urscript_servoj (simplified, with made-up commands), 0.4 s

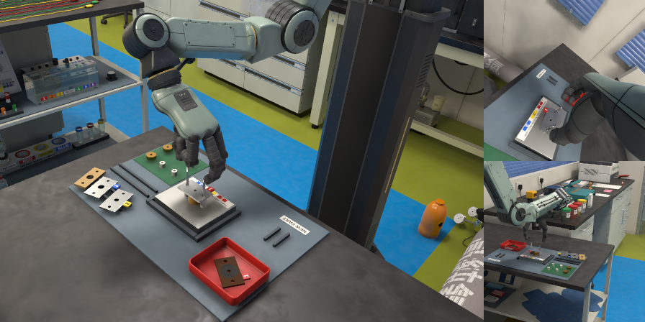R joints 12 23 76 37 -106 -96, 581 10 125, -1 -1 -100, -5 100 -1, 75, tips 20 9 149, 31 103 150, 8 103 150, -13 48 80. Torso joints 762. Base. Camera 1066 585 641, -61 -57 -56, -71 70 8
servoj([0.2070, 0.4070, 1.3248, 0.6451, -1.8552, -1.6738])
rq_move(89)
set_thumb([0.020, 0.009, 0.149])
set_index([0.031, 0.103, 0.150])
set_middle([0.008, 0.103, 0.150])
set_ring([-0.013, 0.048, 0.080])
set_torso([0.762])
set_base([0.000, 0.000, 0.0000])

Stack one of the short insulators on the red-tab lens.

servoj([0.2365, 0.3674, 1.4174, 0.6578, -1.8391, -1.5609])
rq_move(121)
set_thumb([0.019, 0.017, 0.149])
set_index([0.031, 0.094, 0.150])
set_middle([0.008, 0.094, 0.150])
set_base([0.000, 0.000, 0.0002])
